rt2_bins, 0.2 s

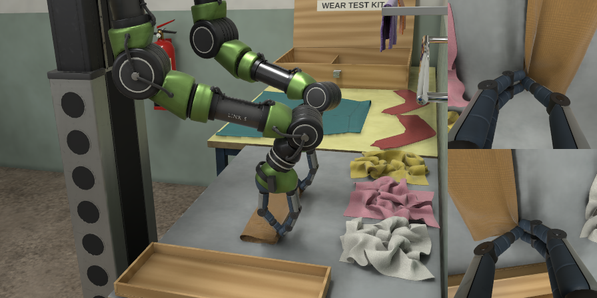R 380 -139 836, 9 0 -100, 100 0 9, 0, tips 0 -6 145, 12 4 147, -12 3 147. L 375 112 835, 9 0 -100, -100 1 -9, 0, tips 0 7 146, 12 -4 147, -12 -3 146. Base. Camera 628 -1185 1405, -32 89 -34, 95 32 -5

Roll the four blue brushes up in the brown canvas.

0 129 127 128 128 128 128 254 128 128 128 128 128 128 128 128 128 129 129 127 128 128 128 255 128 128 128 128 128 128 128 128 128 128 128 128
